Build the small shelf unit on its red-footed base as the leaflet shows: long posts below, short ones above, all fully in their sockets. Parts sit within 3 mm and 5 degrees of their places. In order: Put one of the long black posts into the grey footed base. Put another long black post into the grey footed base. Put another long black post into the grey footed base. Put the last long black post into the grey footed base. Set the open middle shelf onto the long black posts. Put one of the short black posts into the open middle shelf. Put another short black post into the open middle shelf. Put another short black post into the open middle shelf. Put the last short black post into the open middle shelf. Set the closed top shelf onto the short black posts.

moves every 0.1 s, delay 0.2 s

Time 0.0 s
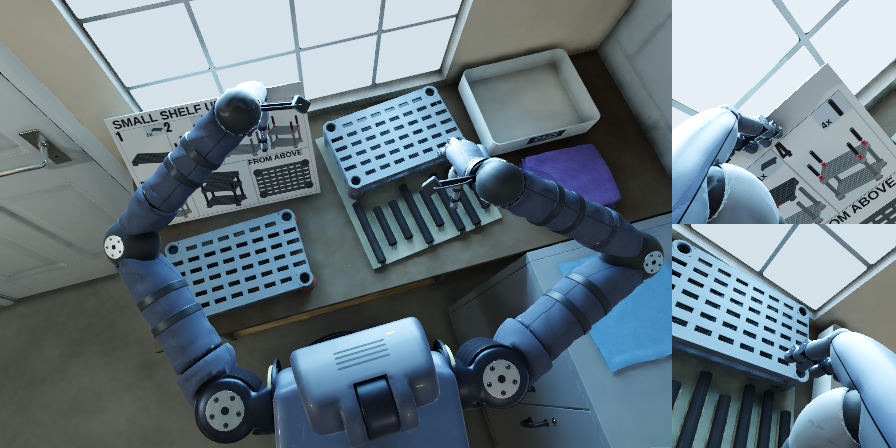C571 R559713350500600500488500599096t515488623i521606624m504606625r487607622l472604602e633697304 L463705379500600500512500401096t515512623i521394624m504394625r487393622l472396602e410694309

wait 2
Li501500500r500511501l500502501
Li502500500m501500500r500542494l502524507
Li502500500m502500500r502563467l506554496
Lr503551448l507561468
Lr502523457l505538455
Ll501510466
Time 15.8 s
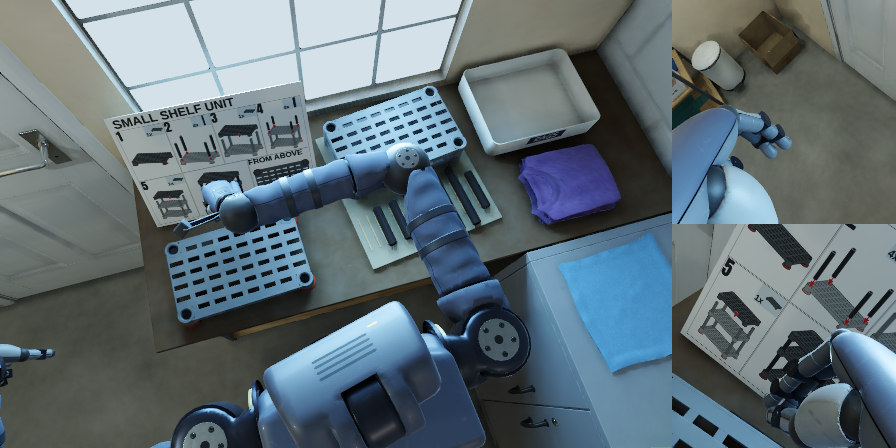C571 R435739341484598492461501592000t515543624i524552625m507551626r490541560l479541554e530688342 L362711261520597515597479507073t515497624i524410626m506409625r490460567l479461559e389687181

R500531509e495531496
R499530506e501531497
R499526504e501524497
R500522502m499498499
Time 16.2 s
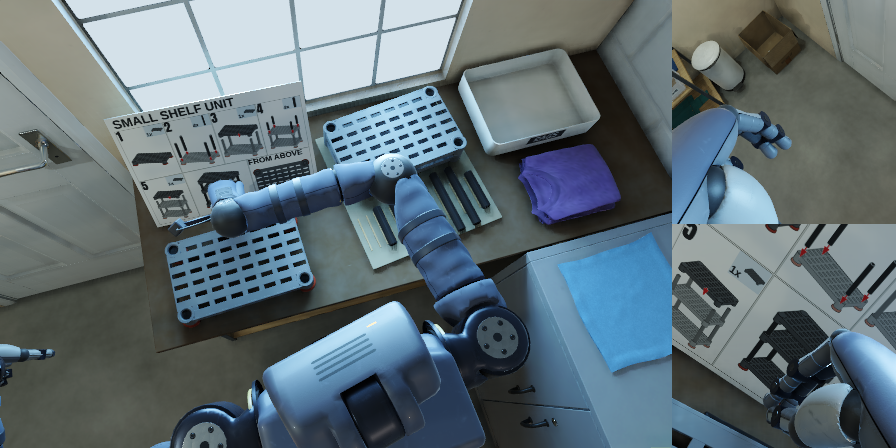C571 R435749345490599497470500595000t515543624i524552625m507551626r490541560l479541554e527696340 L362711261520597515597479507073t515497624i524410626m506409625r490460567l479461559e389687181

R500518500e501516497
R501511497e501516497
R502506494m500498499e502513498
R503502492
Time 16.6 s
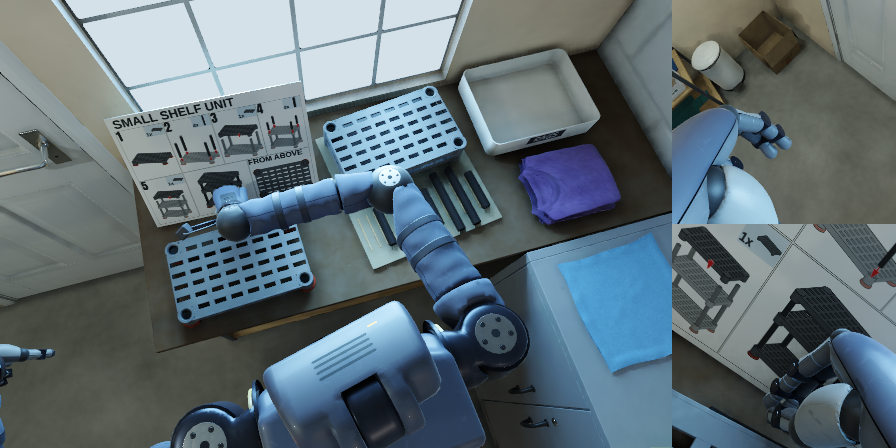C571 R435759346490599497469500595000t515543624i524552625m506551626r490541560l479541554e528704339 L362711261520597515597479507073t515497624i524410626m506409625r490460567l479461559e389687181

R503500492
hold
Rt501508497i499495498m500495497
Rt501513495i498492497m500493496r500501499l500500499
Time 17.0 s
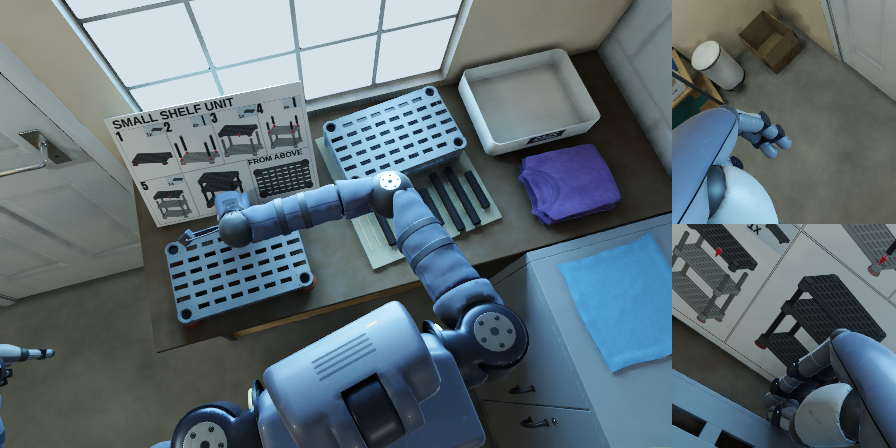C571 R436760344490599497470500595000t515544624i524552626m506551626r490541560l479541554e528708338 L362711261520597515597479507073t515497624i524410626m506409625r490460567l479461559e389687181

Rr500501498l500501498
Rt500504498i499497499m499498499r500501497
Rt500501499i499498500m499499500
Rr499500500
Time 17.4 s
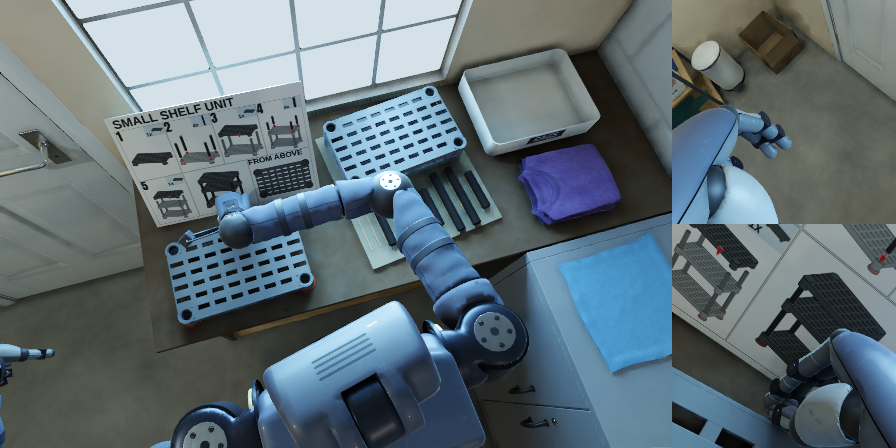C571 R436760343490599497470500595000t516545624i524552625m507551625r490542559l478541554e528708338 L362711261520597515597479507073t515497624i524410626m506409625r490460567l479461559e389687181

R501500497r500500501l501499501
R502500494t501506498i499495498m499496498r500499502l501499502
R503500492t502511495i498493496m499494496r501500500l500500501
R503500491r500501498l500501499
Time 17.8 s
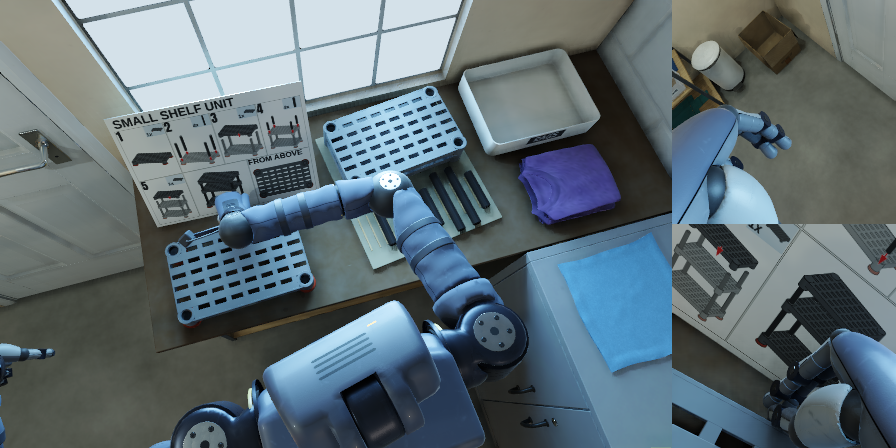C571 R436760343490599497470500595000t515544623i524552626m506551626r490542558l478541553e528708338 L362711262520597515597479507073t515497624i524410626m506409625r490460567l479461559e389687181

R503501491i498494497m500495497l500501498
R503501490t500501499i500497499m500499500r499501497l500501498
R503501490t500498500i500498499m500500501r500500499l500500499
R503501491t500498500i500498500r500499501l500499501
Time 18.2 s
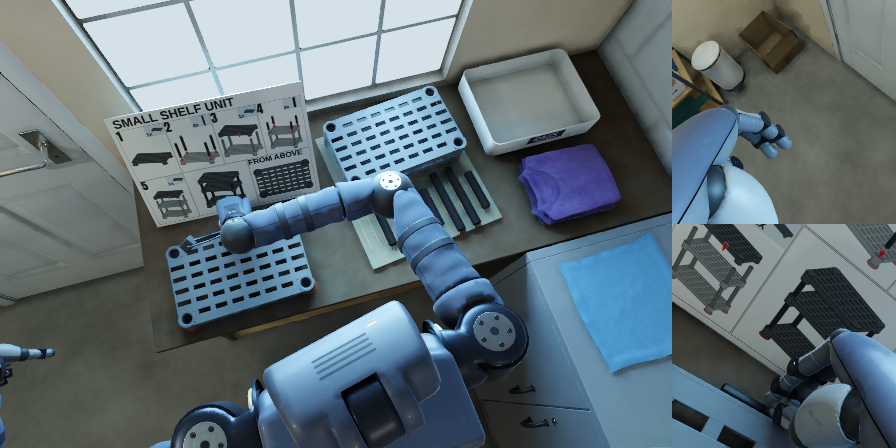C571 R437760340490599497470500595000t516547622i524553625m505551624r490543558l478542553e528708338 L362711262520597515597479507073t515497624i524410626m506409625r490460567l479461559e389687181

R502501493t500503498i499496499m500497498r500499503l501499502
Rt501509496i498493498m500494497r500500501l501499501
Rr500501499l500500499
Rl500501498
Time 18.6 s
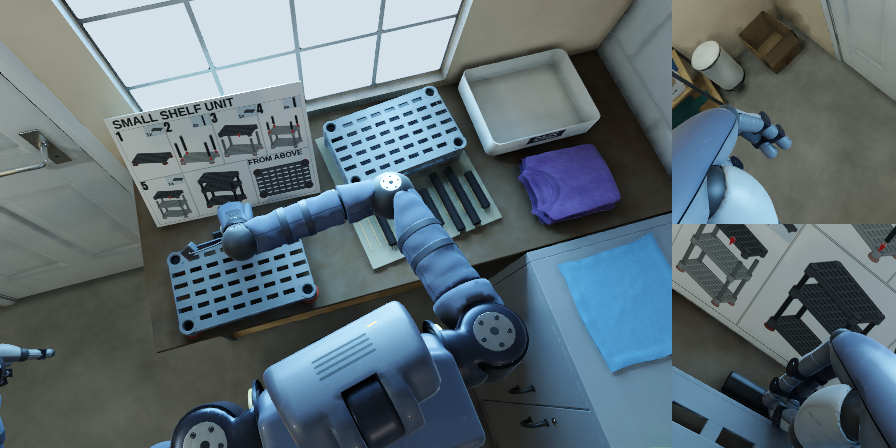C571 R438760337490599497470500595000t516546622i525553626m505551625r490542558l478541553e528709338 L362711261520597515597479507073t515497624i524410626m506409625r490460567l479461559e389687181

Rt500499500i499498499m500499500r500501497l500501498
R501501501t500497501i500499500m500501500r500500499l501500500
R501504503t500499500i500498499m500499499r500499502l501499502
R501505503t500505498i499495498m500496498
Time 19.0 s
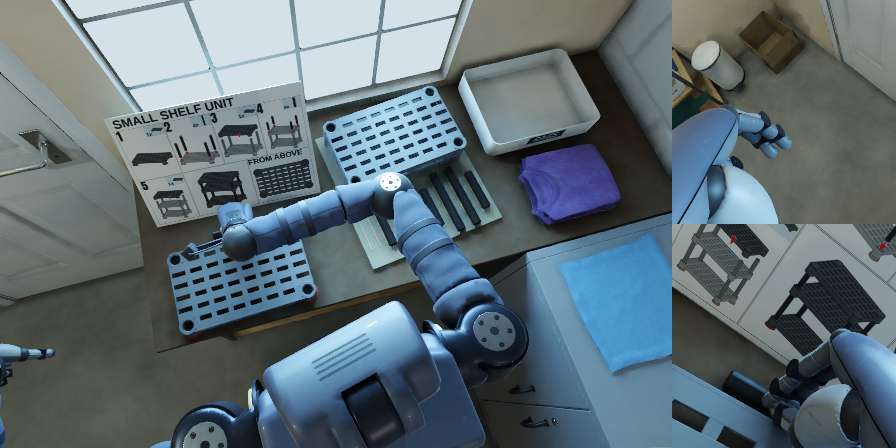C571 R438760337490599497470500595000t515547621i525552626m505551625r490543556l478542551e528709338 L362711261520597515597479507073t515497624i524410626m506409625r490460567l479461559e389687181

R501505503t501508496i498494497m500495497r500500501l500500501
R499504505r500501498l500501499
R498503507t499500500i499499500m500499500l500501498
R497502510t500497501i500501501m500501501
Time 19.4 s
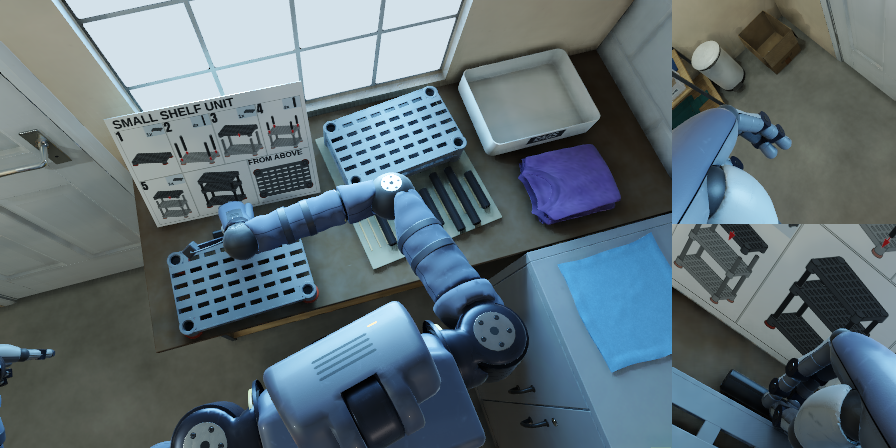C571 R438762338490599497469500595000t516547621i525551625m505550624r490542558l479541553e529710338 L362711261520597515597479507073t515497624i524410626m506409625r490460567l479461559e389687181

R497502512t500498501r500499501l500499501
R497503513i500501500r500499503l500499502
R497503513l501499503
R497502512m500503502
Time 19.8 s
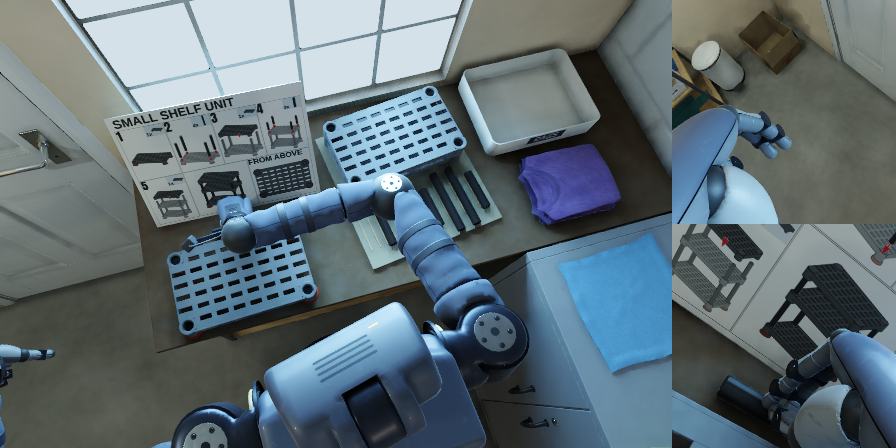C571 R437762342490599497469500595000t515544622i525552626m505548623r490542557l478541552e529709338 L362711261520597515597479507073t515497624i524410626m506409625r490460567l479461559e389687181

R497503511t499500500i500499500r500500501
R498500509e498497500
R499495505t500501499i499497499m500499500r500500501l500500501e498494501
R500490502501500499500t499500500i499499499m500500499e498492501
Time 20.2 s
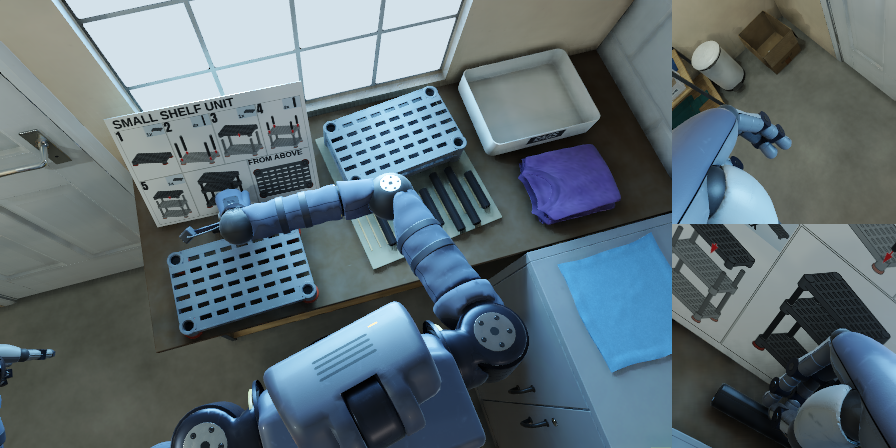C571 R436762346490599497469500595000t516545622i525553626m505551625r490542560l479540554e528709338 L362711261520597515597479507073t515497624i524410626m506409625r490460567l479461559e389687181

R501490499502501496500t500492502i500506501m500507501r500499503l500500502
R501492497502501493500t499483503i500512501m500515501r500498504l500499504
R502496496503501491500t500481502i501516501m500514501l500499504
R503498496503501490500i499511500m501511500r500500502
